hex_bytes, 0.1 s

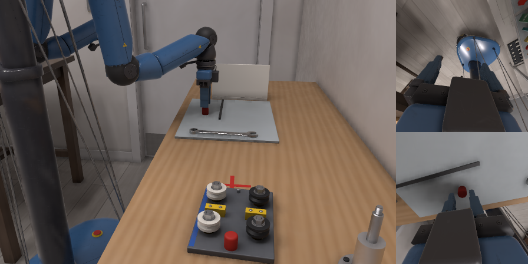R 26 372 1173, 0 100 0, -19 0 -98, 35. L -360 340 1441, 0 100 0, 58 0 -81, 94. Base. Camera 427, 0 38 92, 100 0 0

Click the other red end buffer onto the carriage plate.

8007FF828800800800A17800800800800800800000800800800
